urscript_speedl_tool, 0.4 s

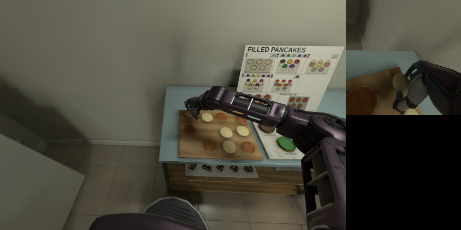R 86 468 390, 0 100 0, -49 0 87, 26, tips 13 13 91, 13 66 91, 5 38 53, -9 36 47, -18 35 43. Base. Camera 507, 0 78 63, 100 0 0

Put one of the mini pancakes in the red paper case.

speedl(in_tool([-0.149, -0.111, -0.027, 0.00, 0.00, 0.42]), a=5)
rq_move(220)
set_thumb([0.000, 0.000, 0.000])
set_index([0.000, 0.000, 0.000])
set_middle([0.000, 0.000, 0.000])
set_ring([0.000, 0.000, 0.000])
set_little([0.000, 0.000, 0.000])
set_base([0.000, 0.000, 0.000])
